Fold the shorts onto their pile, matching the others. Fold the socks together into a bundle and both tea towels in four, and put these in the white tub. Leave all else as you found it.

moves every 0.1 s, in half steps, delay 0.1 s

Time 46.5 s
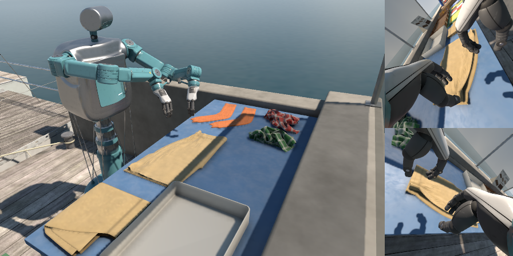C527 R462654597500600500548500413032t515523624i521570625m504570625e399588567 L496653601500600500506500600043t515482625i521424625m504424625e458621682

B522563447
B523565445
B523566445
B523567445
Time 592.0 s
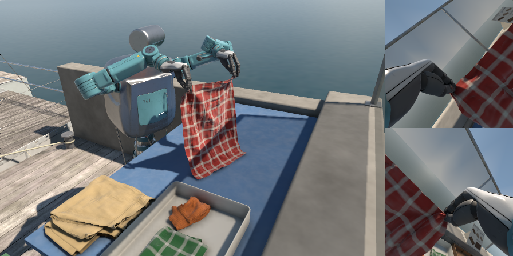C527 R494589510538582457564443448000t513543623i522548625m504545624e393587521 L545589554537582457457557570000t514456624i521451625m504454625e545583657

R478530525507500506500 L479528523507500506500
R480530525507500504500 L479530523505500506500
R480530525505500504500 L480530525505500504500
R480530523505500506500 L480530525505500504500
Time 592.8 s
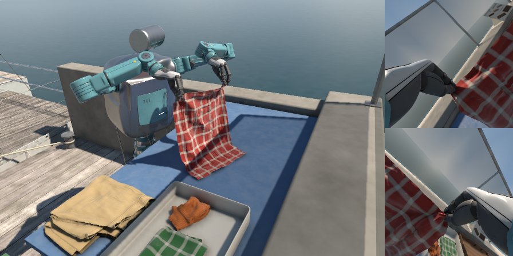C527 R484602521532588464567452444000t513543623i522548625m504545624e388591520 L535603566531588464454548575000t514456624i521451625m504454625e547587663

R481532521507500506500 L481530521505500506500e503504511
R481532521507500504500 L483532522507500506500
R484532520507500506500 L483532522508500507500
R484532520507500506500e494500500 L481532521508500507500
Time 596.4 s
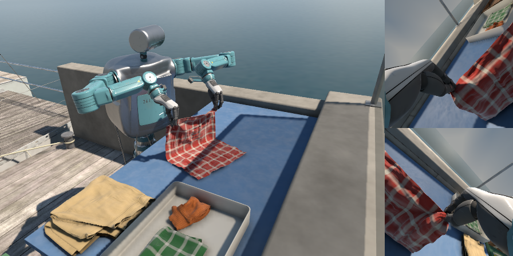C527 R476637532511599487574483434000t513544623i522548625m504545624e388601518 L528637576511599487446517582000t514453623i521450626m504454625e550598665

R524514476504500501500 L526514476
R523516478504500501500 L524516476501498502500
R523516478 L526516476501498502500e499502489
R521516477501502502500 L523516478501500502500
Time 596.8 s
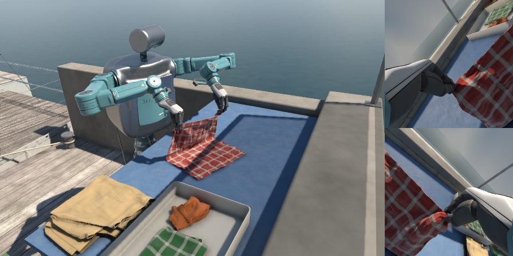C527 R481641527510599490573486434000t513544623i522548625m504545624e391604518 L534641571508599489445514582000t514453623i521450626m504454625e550600663

R521516477503502503500 L523516478501500502500
R521516477 L523518478503500503500
R521518477502502501500 L523518478
R520518477504502501500 L521518477501500502500
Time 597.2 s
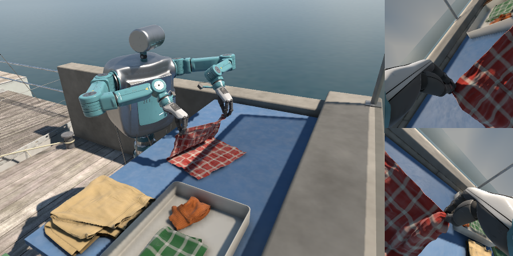C527 R486644522508599492573489433000t513544623i522548625m504545624e394606518 L539644566506599491445511583000t514453623i521450626m504454625e550601660

R519520479503500503500 L521520477503498503500
R519520479503500503500e516502503 L520520477503498503500
R520522477503500503500e518500503 L519520479504500501500
R520522477503500503500 L519522479504500501500
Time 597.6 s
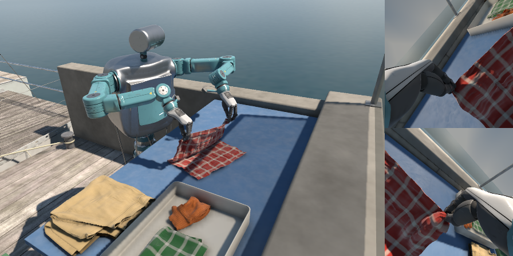C527 R490648517506600495573492432000t513544623i522548625m504545624e397607519 L543648561504600493444508582000t514453623i521450626m504454625e549603656

R519524479503500503500 L518524476505500504500
R517526478503500503500 L518526476505500504500
R517526478503500505500 L517526478503500503500
R517528478503500505500 L518528480503500503500
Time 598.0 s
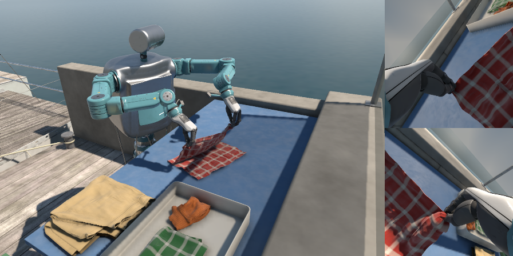C527 R494654512503600498573496432000t513544623i522548625m504545624e402609520 L547654556502600497444503583000t514453623i521450626m504454625e548605650

R519528479503500503500 L517528478503500503500
R516528480503500503500 L517528478504500501500
R516528480503500503500 L516528480504500501500
R516528480503500503500 L516528482503500503500e490506476
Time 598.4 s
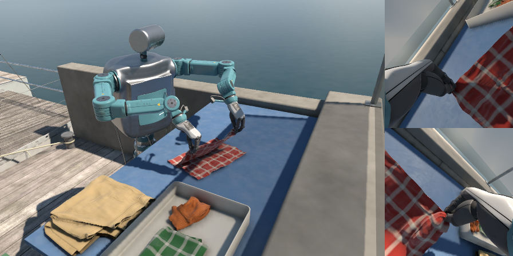C527 R498661508500600500573500432000t513544623i522548625m504545624e406612521 L551660552500600500444500583000t514453623i521450626m504454625e546608645

R516528482505500504500 L514528481505500504500
R513530483505500504500 L514528481505500504500
R514530481503500505500 L514530481505500504500
R516530482503502505500 L516530482505500504500
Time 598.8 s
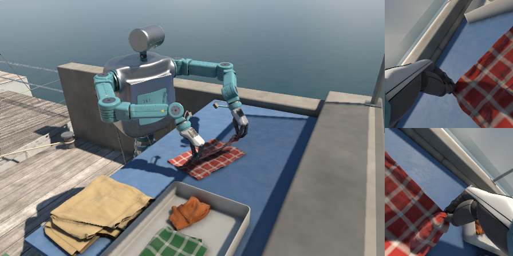C527 R501666504497600503573505432000t513544623i522548625m504545624e410614523 L554666548497600504444495583000t514453623i521450626m504454625e544610641

R515530484505500506500 L515530484505500504500
R513532483505500506500 L513532483505500504500
R513532483505500506500 L511532483505500504500
R512534487505500504500 L510534486505500504500
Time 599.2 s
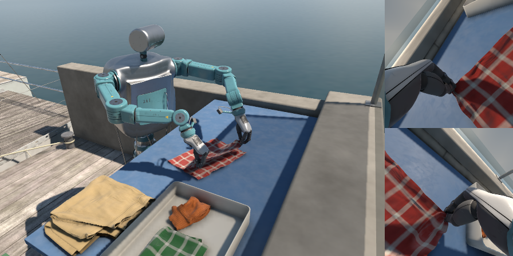C527 R504674500492599507573511432000t513544623i522548625m504545624e418618526 L557673544494599508444489582000t514453623i521450626m504454625e540614633

R510534488505500504500 L512534489506500502500
R507530490503500505500 L509532490506500502500
R507526492503500505500 L505528491503500503500
R506522495503500503500 L504522495503500503500
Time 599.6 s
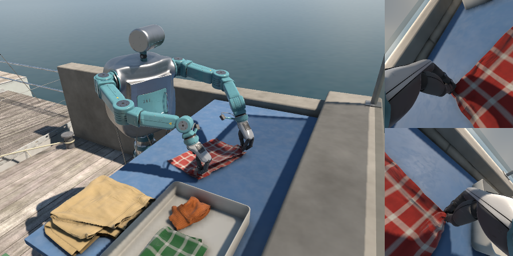C527 R506680499489599510572515433000t513544623i522548625m504545624e422620529 L558679543492599512445485582000t514453623i521450626m504454625e537617628

R503520497 L503520497
R501516498501502502500 L502514499502500501500
R501510498 L502510499502500501500
R502504501
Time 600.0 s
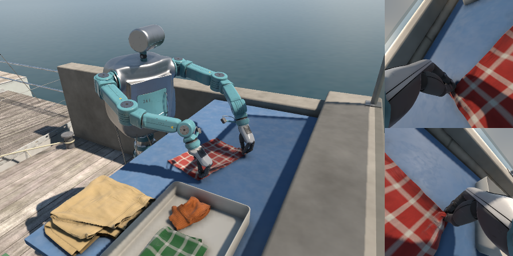C527 R506683498487598512572517433000t513544623i522548625m504545624e426622532 L559683542490599514445483582000t514453623i521450626m504454625e534620626

R500502500
hold
L500500500
Rt506532483i496476487 Lt506470483i497523488m501511493
Rt505522489i497484492m501498497 Lt504480489i498515492m501504496
Rt502501498i500502499m500510500 Lt502502498i500499498m500492499
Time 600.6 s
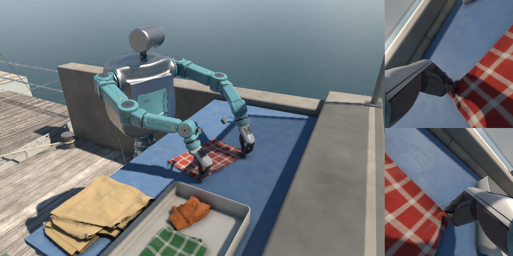C527 R506684498487598512572517432000t514544623i522549625m504545624e426622532 L559684542490599514445483582000t514452623i522449626m504454625e533620625

Rt502486501i500512501m499516502 Lt501517502i500488500m500486501
Rt502484501i500516501m500511501 Lt500521502i500487501m499483501
Rt502483502i498516500m500511502 Lt499521502i500490500m500483501
Rt500493500i499508499m500506500 Lt500509501i499495500m500492500
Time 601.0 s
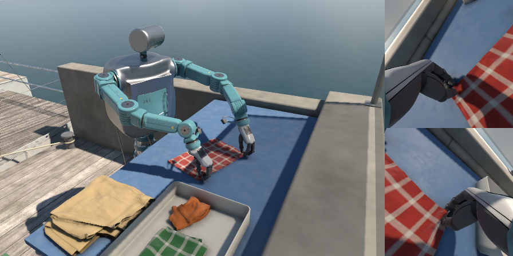C527 R506684498487598512572517432013t515532624i522561626m504559625e426622532 L559684542490599514445483582014t515468624i522438626m504439625e533620625

Rt500499500i499502499 Lt500501500i499499499m500498500
Ri500499500
Rm500501500
Lm500501500
Ri500499500
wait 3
R504498495501498498500 L505498497
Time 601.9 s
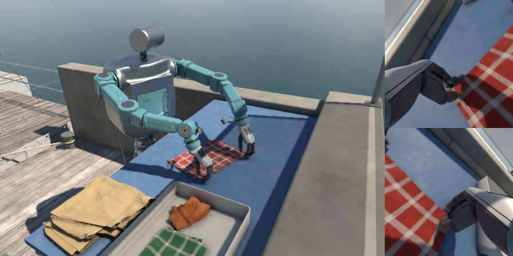C527 R506684498487598512572517432021t515529624i521565625m504565625e426622532 L559684542490599514445483582021t515472624i521435625m504435625e533620625

R509494492499498498500 L508496494498500499500
R508490494497500497500 L506490493497500497500
R503484497495500496500 L503486497495500496500
R498478499495500494500 L500478500493500496500
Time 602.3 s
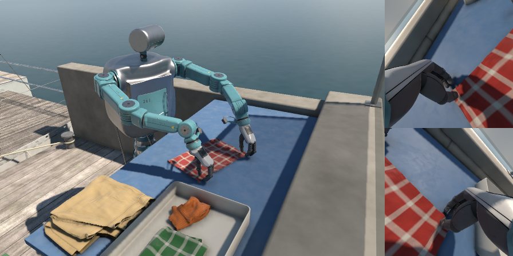C527 R507683497489599511572516433021t515529624i521564625m504565625e427622533 L560683541491599513445484582021t515472624i521435625m504435625e533620624

R498474499495500494500e479484481 L499474502493500496500
R499470502495500494500e480480484 L499470502493500496500e518478518
R498468501495500494500 L499468502495500496500
R498470501495500496500 L498470501497500497500
